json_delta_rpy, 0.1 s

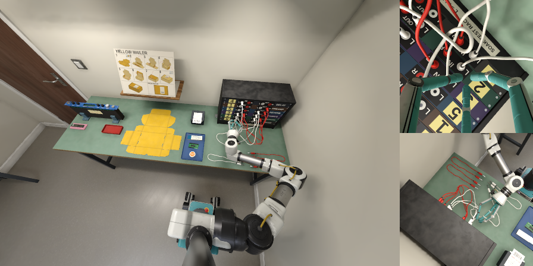R 735 -169 967, 94 -10 -34, 0 95 -30, 16, tips 0 -14 200, 13 8 199, -12 7 199. Base. Camera 76 2 1859, 50 8 -86, 16 -99 -1

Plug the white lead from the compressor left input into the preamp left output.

{"arm": {"position": {"x": -14.8, "y": 7.9, "z": 5.6}, "rotation": {"roll": 3.6, "pitch": 3.0, "yaw": -4.8}}}
